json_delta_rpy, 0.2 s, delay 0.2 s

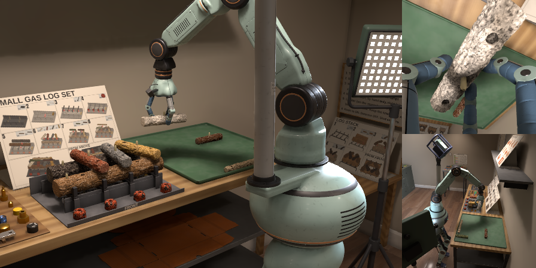R 492 129 175, 3 -2 -100, 99 -11 3, 41, tips 0 -33 147, 21 15 145, -21 15 144. Base. Camera -848 1095 636, 73 -62 -30, -64 -77 3

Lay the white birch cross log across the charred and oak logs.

{"arm": {"position": {"x": -10.2, "y": 55.2, "z": 4.4}, "rotation": {"roll": 0.4, "pitch": -0.8, "yaw": 10.2}, "grip": 0.18}}
